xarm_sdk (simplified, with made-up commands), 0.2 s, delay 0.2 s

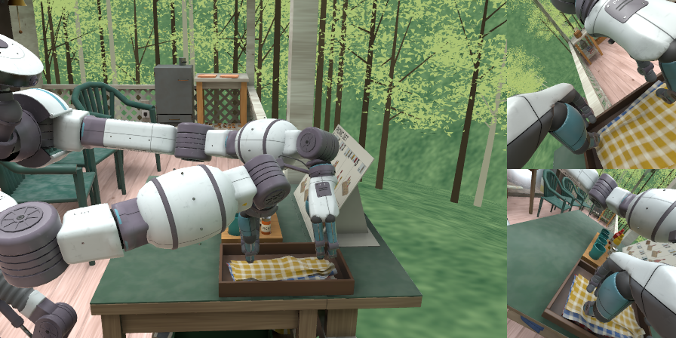R 835 -25 95, -2 1 -100, -32 95 2, 20, tips 21 38 153, 30 78 155, 6 79 154. L 1001 34 99, 9 5 -100, -32 95 2, 22, tips 22 -37 153, 29 -79 155, 6 -79 155. Base. Camera 1104 -1004 633, -24 92 -31, 97 26 1
right.set_servo_cartesian([835.5, -24.6, 94.7, 179.0, -0.7, -161.5])
right.set_gripper_position(145)
right.move_thumb(21.1, 37.8, 153.2)
right.move_index(29.5, 78.3, 154.7)
right.move_middle(5.7, 78.7, 154.4)
left.set_servo_cartesian([1000.6, 33.8, 98.6, 179.0, 5.6, -161.3])
left.set_gripper_position(156)
left.move_thumb(21.6, -36.9, 153.1)
left.move_index(29.5, -79.3, 154.7)
left.move_middle(5.6, -79.0, 154.6)
base.move(0.0, 0.0, 0.0)

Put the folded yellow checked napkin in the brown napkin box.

right.set_servo_cartesian([835.6, -24.6, 94.4, 179.0, -0.7, -161.5])
right.set_gripper_position(144)
right.move_thumb(21.0, 37.7, 153.2)
right.move_index(29.5, 78.2, 154.8)
right.move_middle(5.6, 78.8, 154.6)
left.set_servo_cartesian([1003.2, 46.6, 85.4, 179.0, 5.6, -161.3])
left.set_gripper_position(250)
left.move_thumb(21.7, -30.7, 153.1)
left.move_index(29.4, -85.5, 154.7)
left.move_middle(5.6, -85.2, 154.6)
base.move(0.1, 0.0, 0.0)
